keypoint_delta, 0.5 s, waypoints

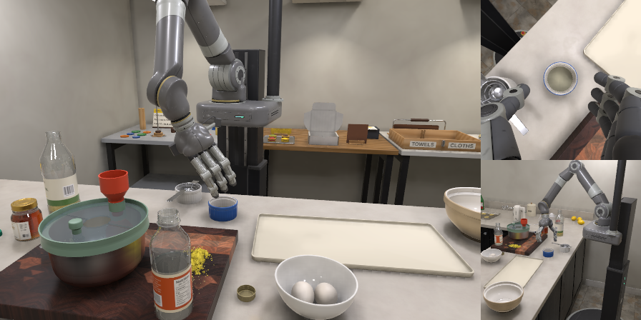R -81 319 900, 38 91 18, 49 -3 -87, 110, tips 0 -68 176, 30 65 178, 0 66 178, -30 65 178. Base. Camera 445, 0 28 96, 100 0 0

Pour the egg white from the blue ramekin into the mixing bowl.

R519502510517492511500500493t500500500i500500500m500500500r500500500 B500500500
